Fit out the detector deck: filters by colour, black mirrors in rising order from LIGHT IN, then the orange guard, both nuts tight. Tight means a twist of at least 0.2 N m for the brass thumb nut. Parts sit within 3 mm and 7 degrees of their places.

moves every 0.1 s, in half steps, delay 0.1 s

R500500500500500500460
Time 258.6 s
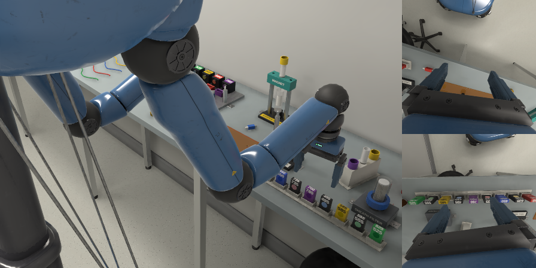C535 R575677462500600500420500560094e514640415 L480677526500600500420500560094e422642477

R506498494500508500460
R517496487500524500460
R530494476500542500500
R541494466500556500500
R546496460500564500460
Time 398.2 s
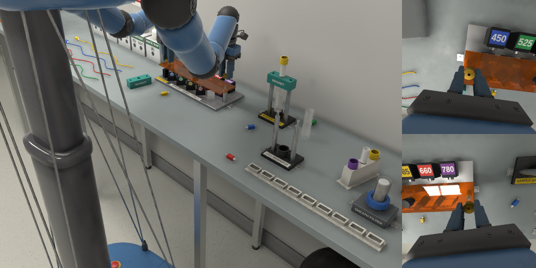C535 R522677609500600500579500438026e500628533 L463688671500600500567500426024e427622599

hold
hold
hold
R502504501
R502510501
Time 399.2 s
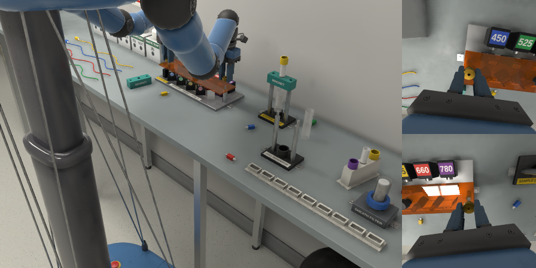C535 R522681609500600500579500438026e500628533 L463688671500600500567500426024e428622600

R501510503
R500512500
R500512500
R502512501
R501510503
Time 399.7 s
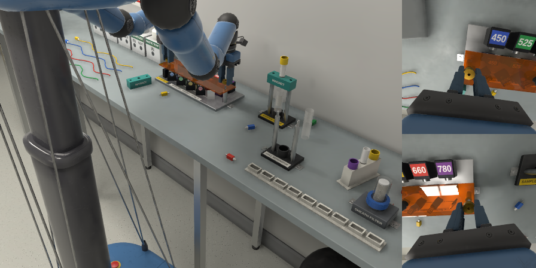C535 R522684609500600500579500438026e500629532 L463688671500600500567500426024e428622600

R501510503
R499512502
R500512500
R500512500
R501512503
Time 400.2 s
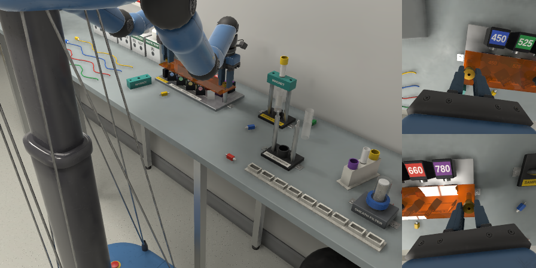C535 R522687609500600500579500438026e500629532 L463688671500600500567500426024e428622600

R501512503
R502510501
R502510501
hold
R502502501 L501502503
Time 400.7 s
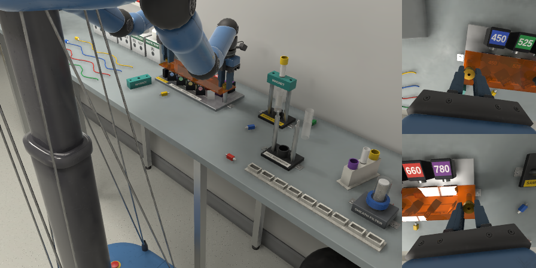C535 R522688609500600500579500438026e500628533 L463688671500600500567500426024e428621600

hold
hold
hold
hold
hold
R502502501500544500500 L501502503500544500500
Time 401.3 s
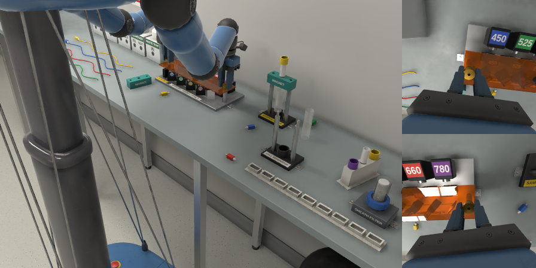C535 R522688609500600500579500438026e500629532 L463688671500600500567500426024e428621600

R502502501500588500500 L501502503500588500500
R502502501500602500500 L501502503500602500500
R502502501500604500500 L501502503500604500500
R502502501500604500500 L501502503500606500500
R502500501500604500500 L501502503500606500500
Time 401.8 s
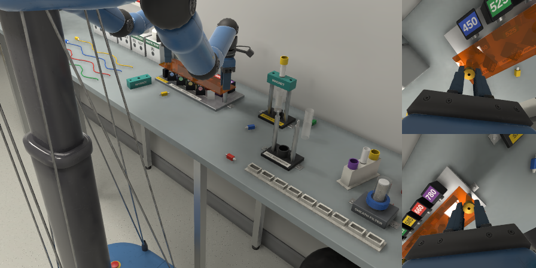C535 R522688609500600500498500400026e500628533 L463688671500600500482500402024e428621600

R503500499500604500500 L502502501500606500500
R503500499500604500500 L502502501500606500500
R503500499500604500500 L502502501500606500500
R503500499500604500500 L501502503500604500500
R501500498501604498500 L501500503500604500500
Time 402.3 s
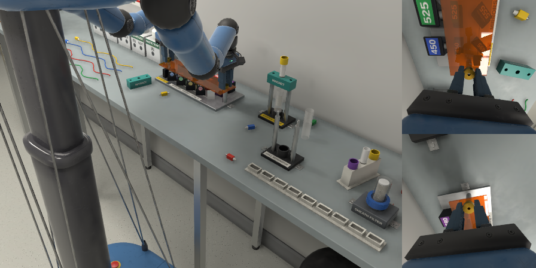C535 R522688609500600500415500447026e500628533 L463688671500600500408500462024e428621600

R501500498501604498500 L499500502500606500500
R501500498500604500500 L500500500500606500500
R501500498500604500500 L500500500500604500500
R501500498500604500500 L502500501500604500500
R501500498500604500500 L502500501500604500500
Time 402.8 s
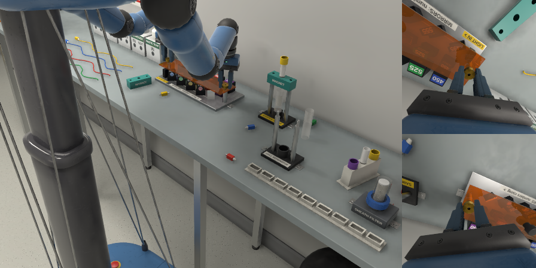C535 R522688609500600500406500533026e500629532 L463688671500600500412500548024e428622600

R501500498500604500500 L502500501500604500500
R501500498500602500500 L499500502500604500500
R500500500500604500500 L499500502500604500500
R500500500500604500500 L499500502500604500500
R500500500500604500500 L499500502500604500500
